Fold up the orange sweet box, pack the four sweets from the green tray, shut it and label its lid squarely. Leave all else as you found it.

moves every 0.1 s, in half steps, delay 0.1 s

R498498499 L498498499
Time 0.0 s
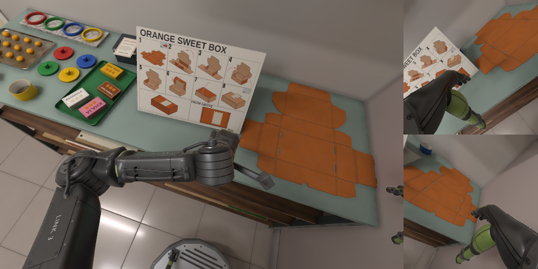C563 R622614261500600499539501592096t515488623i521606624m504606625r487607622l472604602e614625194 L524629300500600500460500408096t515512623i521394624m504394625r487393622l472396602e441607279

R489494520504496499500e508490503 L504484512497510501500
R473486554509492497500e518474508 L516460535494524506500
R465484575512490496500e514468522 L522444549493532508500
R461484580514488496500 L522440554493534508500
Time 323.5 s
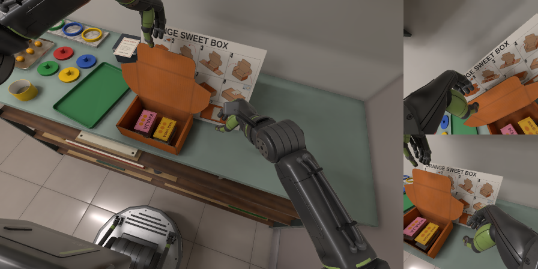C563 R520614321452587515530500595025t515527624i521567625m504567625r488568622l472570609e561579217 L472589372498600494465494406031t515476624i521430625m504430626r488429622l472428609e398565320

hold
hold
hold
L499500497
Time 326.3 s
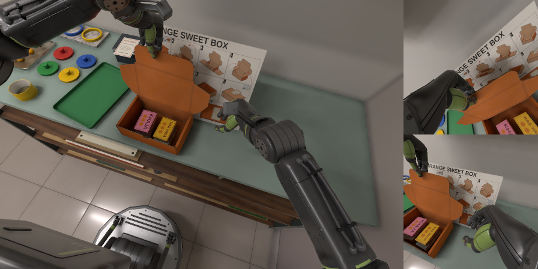C563 R520614320452587515530499595025t515527624i521567625m504567625r488568622l472570609e561580217 L471597369497600493466492406000t515462626i521447626m504447627r487446622l473446610e394568323

L497498497501500498500t502479491i499508496m501505497r501504498l500501499
L495498496t502477490r501505498l501502499
Li499508497
Lt502479491i500509496r501504498l501501500
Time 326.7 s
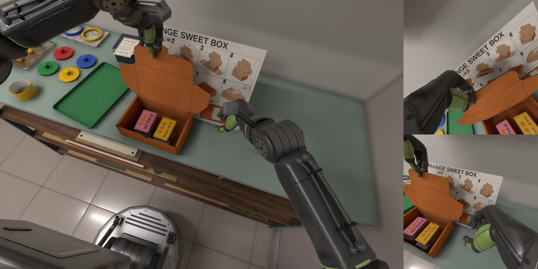C563 R520614321452587515530499595025t515527624i521567625m504567625r488568622l472570609e561579217 L471597368498600493465493407000t515461624i520448625m504448625r487448623l472448609e394569323

Lr501505498
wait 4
L499496497
hold
hold
Li499508497r501506497
hold
L494496487509500497500
L487494470522498492500
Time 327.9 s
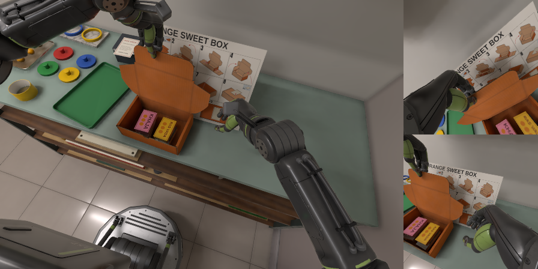C563 R520614321452587515530499595025t515527624i521567625m504567625r488568622l472570609e561580217 L471597368498600493465492407000t515461624i522448625m504448625r487448623l473448609e394568323

L479494455529498489500
L478496451534500488500
L480498451534500488500
L482498452532498487500e460496499
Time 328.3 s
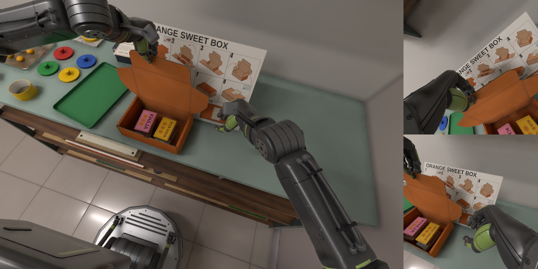C563 R520614320452587515530499595025t515527624i521567625m504567625r488568622l472570609e561580217 L468596361505599514465514407000t515461624i522448625m504448625r487448623l473448609e382569325

L482500452532498487500e469494498
L482502454532500487500
L482506454532500487500
L481512456534498488500
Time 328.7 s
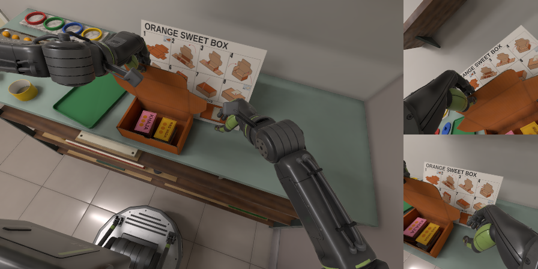C563 R520614321452587515530499596025t515527624i521567625m504567625r488568622l472570609e561580217 L465596352514592538468540414000t515461624i522448625m504448625r487448622l473448609e373568325

L483516456534498486500
L482520458534498486500
L482522458532498487500e515512505
L482524460532498487500e526514504
